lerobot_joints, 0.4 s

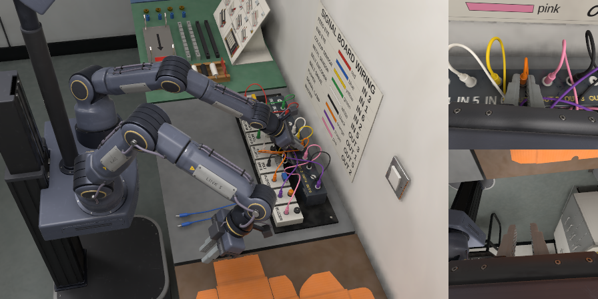R joints 6 28 -36 75 -20 97 -35, 329 -497 249, -57 0 -82, 1 -100 0, 22. L joints -36 78 -36 56 -4 16 29, 750 -36 90, 71 -6 -70, -8 -100 0, 11. Torso joints 522. Base. Camera 213 -1123 1328, 16 66 -73, 98 -21 3
{"right_j1.pos": 6.3, "right_j2.pos": 28.2, "right_j3.pos": -35.6, "right_j4.pos": 75.1, "right_j5.pos": -20.1, "right_j6.pos": 97.1, "right_j7.pos": -34.6, "right_grip.pos": 20, "left_j1.pos": -36.3, "left_j2.pos": 78.2, "left_j3.pos": -35.9, "left_j4.pos": 55.5, "left_j5.pos": -3.7, "left_j6.pos": 16.2, "left_j7.pos": 28.6, "left_grip.pos": 10, "t1.pos": 521.7, "forward.pos": 0.0, "left.pos": 0.0, "turn_left.pos": 0.0}

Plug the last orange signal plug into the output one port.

{"right_j1.pos": 6.2, "right_j2.pos": 28.0, "right_j3.pos": -35.6, "right_j4.pos": 75.3, "right_j5.pos": -20.1, "right_j6.pos": 97.1, "right_j7.pos": -34.6, "right_grip.pos": 20, "left_j1.pos": -36.3, "left_j2.pos": 77.9, "left_j3.pos": -35.7, "left_j4.pos": 55.7, "left_j5.pos": -3.7, "left_j6.pos": 16.6, "left_j7.pos": 28.4, "left_grip.pos": 20, "t1.pos": 521.8, "forward.pos": -0.1, "left.pos": -0.1, "turn_left.pos": 0.0}
